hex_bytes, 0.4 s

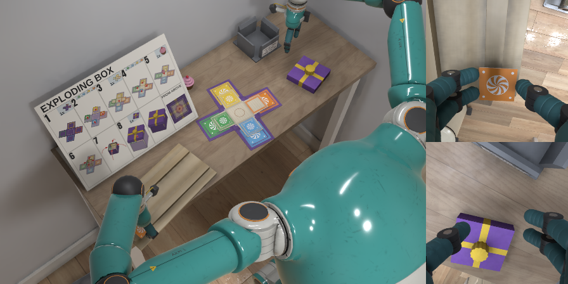R 255 1134 1092, 1 100 -1, 33 0 94, 57, tips 0 -38 145, 12 37 146, -12 37 146. L -199 1188 457, -1 100 1, 76 2 -65, 38, tips 0 29 146, 12 -27 147, -12 -27 146. Base. Camera 2021, 0 85 52, 100 0 0

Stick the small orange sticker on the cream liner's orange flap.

8008008008008008008A98008008008008008008008008009A57E47F0802803864B64800800800800800800800800800800800800
